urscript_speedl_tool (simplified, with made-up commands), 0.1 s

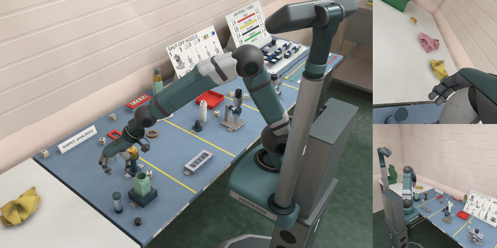R -237 858 876, 0 100 0, -99 0 -13, 44, tips 15 17 125, 24 76 126, 6 76 125. Base. Camera 1058, 0 60 80, 100 0 0

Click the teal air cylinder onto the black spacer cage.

speedl(in_tool([0.032, 0.038, 0.185, 0.04, 0.02, -0.06]), a=5)
rq_move(137)
set_thumb([0.000, 0.000, 0.000])
set_index([0.000, 0.000, 0.000])
set_middle([0.000, 0.000, 0.000])
set_base([0.000, 0.000, 0.00])
